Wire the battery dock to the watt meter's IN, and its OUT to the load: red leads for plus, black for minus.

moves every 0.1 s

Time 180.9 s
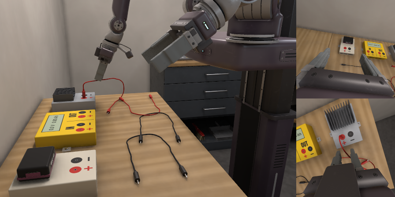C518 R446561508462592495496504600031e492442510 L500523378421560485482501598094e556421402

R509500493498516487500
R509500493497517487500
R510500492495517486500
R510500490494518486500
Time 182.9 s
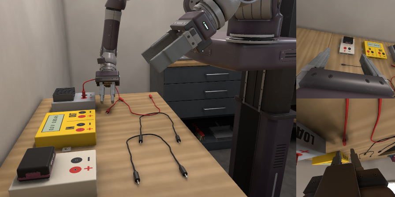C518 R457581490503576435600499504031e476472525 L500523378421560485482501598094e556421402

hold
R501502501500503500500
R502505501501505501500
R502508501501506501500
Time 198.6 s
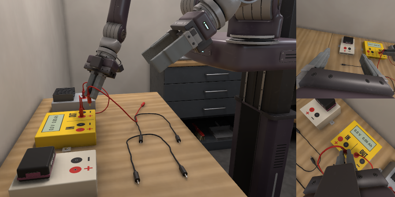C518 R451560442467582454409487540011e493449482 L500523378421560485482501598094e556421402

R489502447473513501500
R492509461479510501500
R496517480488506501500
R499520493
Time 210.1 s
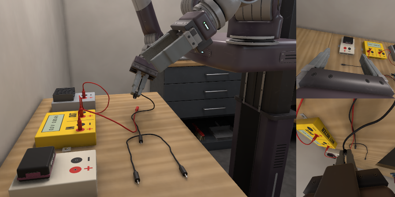C518 R485564464466574442589545505011e491454492 L500523378421560485482501598094e556421401

R474500556514511518500
R475500554515510516500
R475500552517508514500
R474500550519506512500
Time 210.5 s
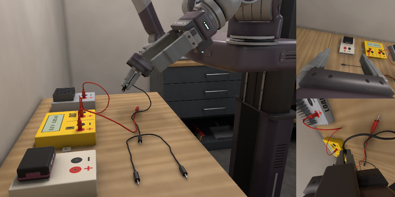C518 R474564487441573465576564506011e490456506 L500523378421560485482501598094e556421401

R475500547520503510500
R475500542520499509500
R475499539521495508500
R477499535521492506500
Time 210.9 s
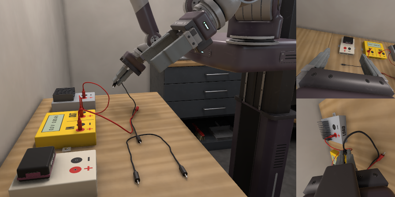C518 R462564506431571485566570527011e490456515 L500523378421560485482501598094e556421401

R479500530521488505500
R481500526522485505500
R482499522522484504500
R483498516521482504500
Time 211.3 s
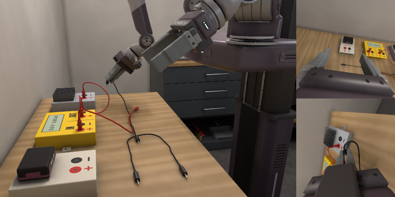C518 R454564517428569493552560561011e490456522 L500523378421560485482501598094e556421401

R483498511521479504500
R483499506521478504500
R482499500522477504500
R478499495522475504500
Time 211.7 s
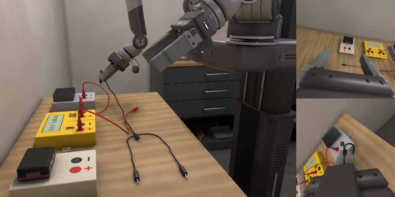C518 R446564520426567492524537590011e489456525 L500523378421560485482501598094e556421401

R473499490521475504500
R471499487520476505500
R471500487518478505500
R477503489513484504500
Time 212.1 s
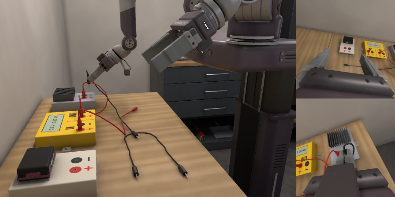C518 R433564515426566486487507599011e486458522 L500523378421560485482501598094e556421401

R489508494507492502500
R497512498503497501500
R501512500
R501509501
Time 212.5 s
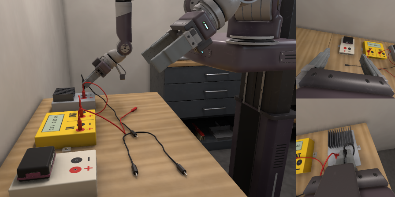C518 R429569513426565485480500598011e484463521 L500523378421560485482501598094e556421401

hold
R501500500
hold
hold
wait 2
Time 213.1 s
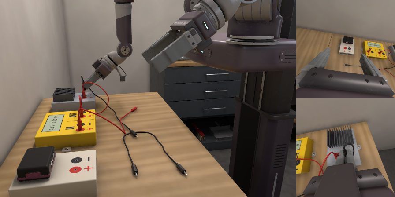C518 R429570514426565485480500598011e483465521 L500523378421560485482501598094e556421401

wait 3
R501500500500500501500
R500502501500500502500
R500503502500500503500
R500504502
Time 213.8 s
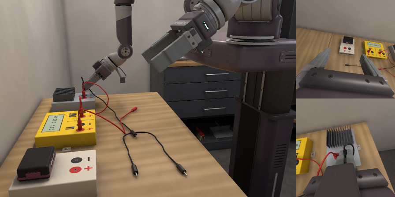C518 R429571514425564485480500598011e483467521 L500523378421560485482501598094e556421401

R500503501
R501503500
R502504500
R501504500
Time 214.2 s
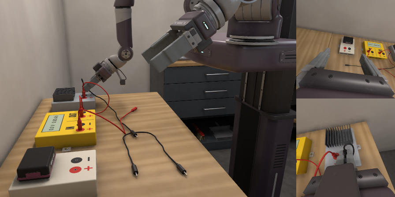C518 R429573514424563485480499598011e482469522 L500523378421560485482501598094e556421401

R501504500
R501505500
R501506500
R501506500
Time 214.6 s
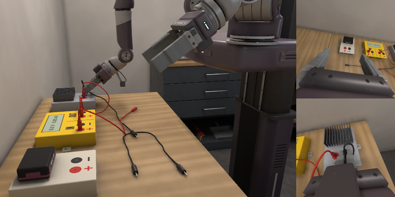C518 R429575514423562485480499598011e482471522 L500523378421560485482501598094e556421401

R501506500
R501508500
R501509500
R501510500
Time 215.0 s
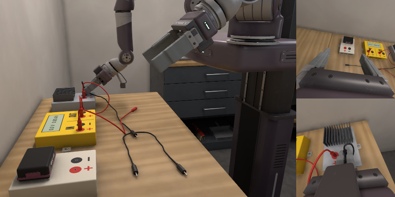C518 R429576514423562485480499598011e482473522 L500523378421560485482501598094e556421401

R501509500
hold
R501508500500500497500
R501506500
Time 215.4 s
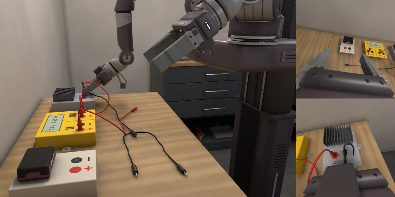C518 R429576514422561485480499598011e482473522 L500523378421560485482501598094e556421401

R501504500
R501501500
R502499500
R502497500
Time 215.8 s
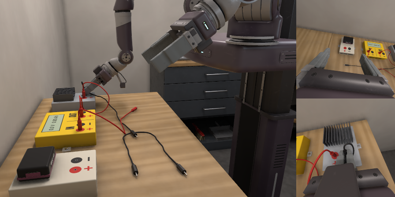C518 R429576514423562485480500598011e482472522 L500523378421560485482501598094e556421401

hold
hold
R502498500
hold
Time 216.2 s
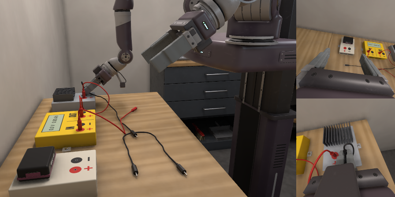C518 R429576514424563485480500598011e482471522 L500523378421560485482501598094e556421401

hold
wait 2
R501499500
hold
hold
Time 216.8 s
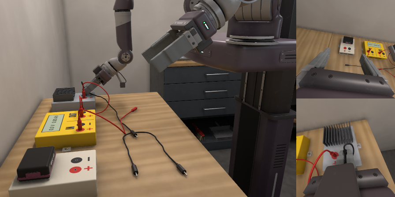C518 R429576514424563485480500598011e482472522 L500523378421560485482501598094e556421401

hold
R501499500500500500520 L500500506500503500472
R502498500 L498499514499507500500
R503495500 L495499530499515499500
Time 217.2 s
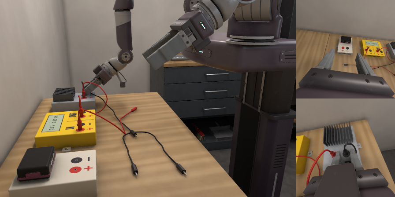C518 R429576514424563485480500598031e482471522 L499523382421560491490502599066e555421402

R506490501 L492500546498523498500
R512480503 L491500555498527498500
R518470504 L491500558498529498500
R522462505 L492500559498530498500
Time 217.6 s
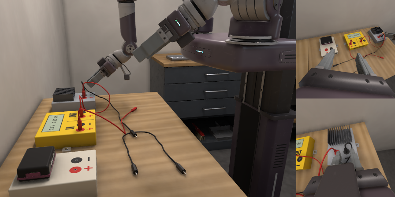C518 R434568515424563485480500598031e485463523 L495523402424563516524505597066e553420406

R525457506501501499500 L492500559498530498500
R532459509505504495500 L492503558498530498500
R539464513509508491500 L493508558499530499500
R541475514510510488500 L494518557499530499500
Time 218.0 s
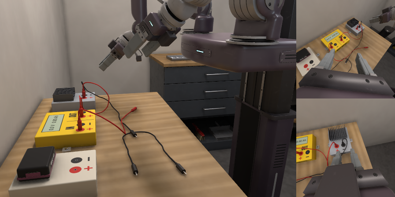C518 R450549520429571497488492599031e498443521 L491526431442567547568507573066e545421410

R539487513510509488500 L494528556498530498500
R525495509507506492500 L494536556498530498500
R509499504 L494540556498530498500
R502500502 L494542556498530498500
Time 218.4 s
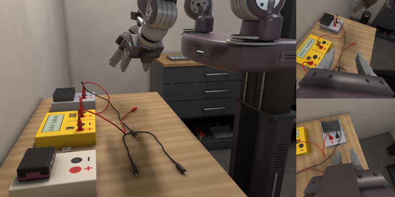C518 R458547523436577508494485599031e505435517 L488542455471570565593506536066e524432416

L495541555498530498500
L496541554499529498500
L496541553498529498500
L496541552498529498500
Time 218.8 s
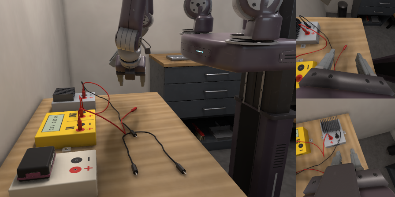C518 R458547523436577508494485599031e505435517 L485558476500573569600503498066e506450431

L495541549498528499500
L496541541499524499500
L497538532499518499500
L499529518499510500500
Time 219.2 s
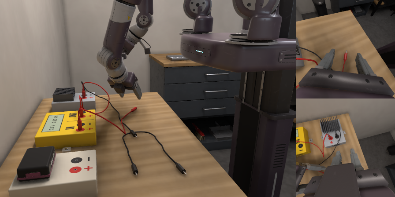C518 R458547523437577508494485599031e505435517 L483578495527574561592499460066e498472446

L501520506500504501500
L501510500
L501503499
L500500499
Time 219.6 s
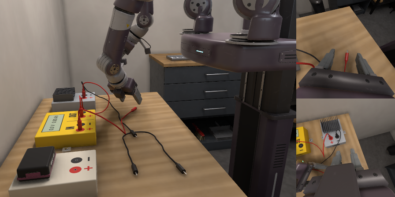C518 R458547523436577508494485599031e505435517 L483582496528574561591500458066e497477448

hold
hold
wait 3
R501499498 L502499499
L502498499
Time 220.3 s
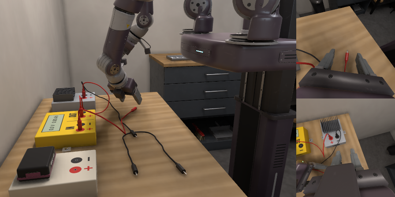C518 R458547523436577508494485599031e505435517 L483582496528574561591500459066e497477448

hold
hold
hold
L503502499500500500467
L505505498
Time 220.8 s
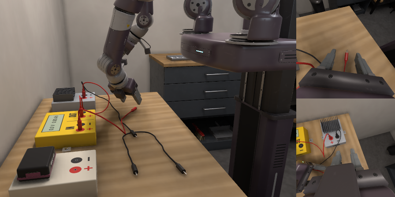C518 R458547523436577508494485599031e505435517 L484582496528574561591500459045e497477448

L506508498500499500500
L506510498
L505511499
L503511499
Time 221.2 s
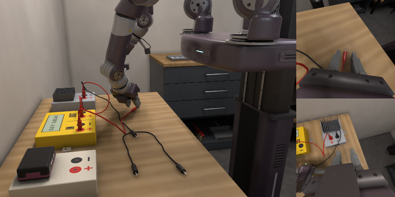C518 R458547523436577508494485599031e505435517 L486587495528574561591499459033e497481448

L501509499
L501507499
L501504499
hold
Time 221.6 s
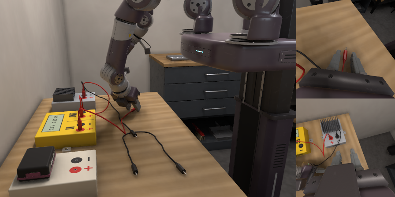C518 R458547523436577508494485599031e505435517 L486590495527574561591500459033e497484448

L501500499
hold
hold
L501499500
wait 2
L501499499500500500467
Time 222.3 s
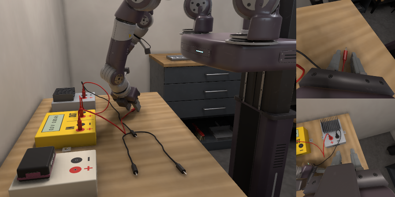C518 R458547523436577508494485599031e505435517 L486590495527574561591500459033e497484448

hold
hold
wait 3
L501498499
L501495499
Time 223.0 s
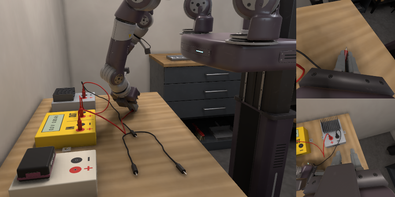C518 R458547523436577508494485599031e505435517 L486590495527574561591500459011e497484448

L501487499
L501475499500500501500
L500465490497502503500
L498460475492506507500
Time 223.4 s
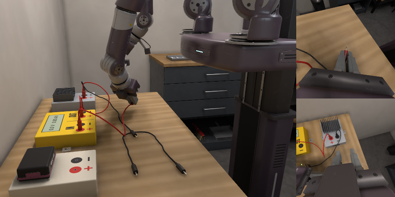C518 R458548523436577508494485599031e505435517 L485580494526576560591501459011e498474447

L495459459487510511500
L493461446483513515500
L491469439481516518500
L489480437480517519500
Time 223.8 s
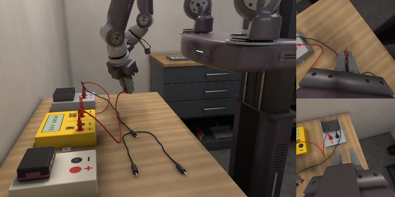C518 R458547523436577508494485599031e505435517 L482564472516591537581510442011e504451440

L488490437481516520500
L488496437482516521500
L488499437483516521500
L488500437484515520500
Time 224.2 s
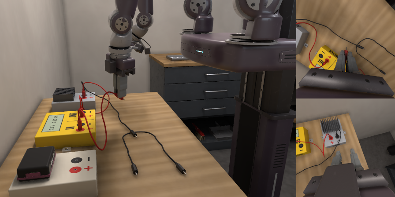C518 R458547523436577508494485599031e505435517 L476562445492599512560514421011e510442432

L488500438485513520500
L488499439486512520500
L489499437487511520500
L490499437487509519500
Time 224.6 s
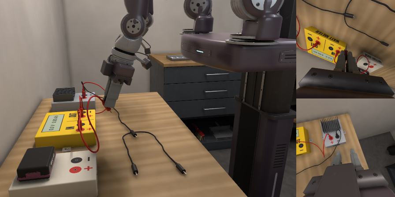C518 R458547523436577508494485599031e505435517 L470561420465593498540513409011e509440420

L489498439488507518500
L489497439489506517500
L489496440489506517500
L490497440490505516500
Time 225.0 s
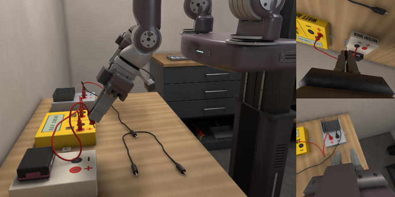C518 R458547523436577508494485599031e505435517 L464560394441580489527507404011e509446403

L491499443491504514500
L492502449492504512500
L495509462495503509500
L498518479497501504500
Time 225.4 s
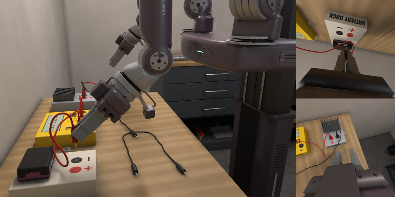C518 R458547523436577508494485599031e505435517 L461562373428568486520501402011e511455386

L500521492
L500518499
L501512500
L501506500
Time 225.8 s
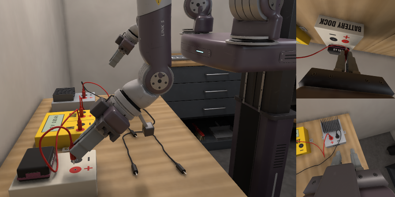C518 R458547523436577508494485599031e505435517 L460570371427567485520500402011e509463383

hold
hold
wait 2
L501499501
L501499502
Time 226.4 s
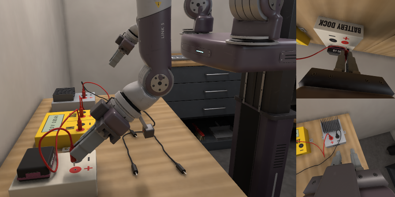C518 R458547523436577508494485599031e505435517 L460571371427567485520500402011e509463383

hold
hold
hold
L500499501
L500501503
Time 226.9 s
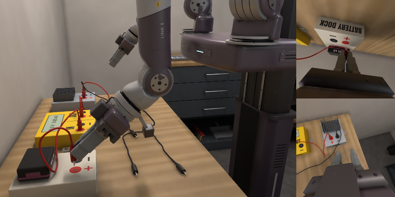C518 R458547523436577508494485599031e505435517 L460571371427567485520500402011e509463383

L500502505
L500502505
L501503503
L501504501
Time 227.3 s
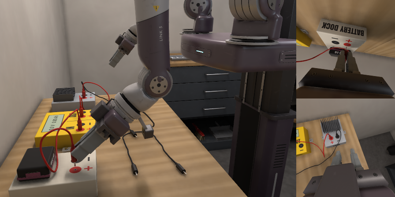C518 R458547523436577508494485599031e505435517 L460573373427567485520500402011e508465384

L501504500
L501503500
L501503500
L501504500
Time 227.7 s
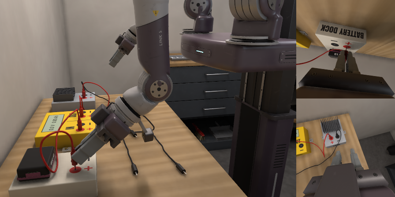C518 R458547523436577508494485599031e505435517 L460574373427567485520500402011e507467384

L501504500
R501499500 L501506501
L500506501
L501505501
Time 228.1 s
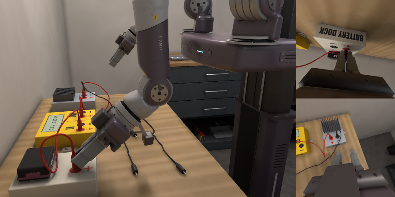C518 R458547523436577508494485599031e505435517 L460576372427567484521500402011e507469384

L501505501
L500506501
L500507501
L500508501
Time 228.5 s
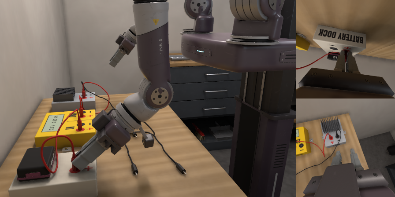C518 R459547523436577508494485599031e505435517 L460578372426566484521499402011e506471383

L500508501
L501509501
hold
L501508501
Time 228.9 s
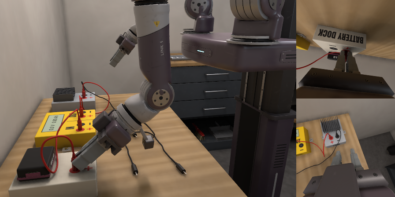C518 R459547523436577508494485599031e505435517 L460578372425565484520500402011e506472383

L501506501
L501504501
L501501501
L501499501
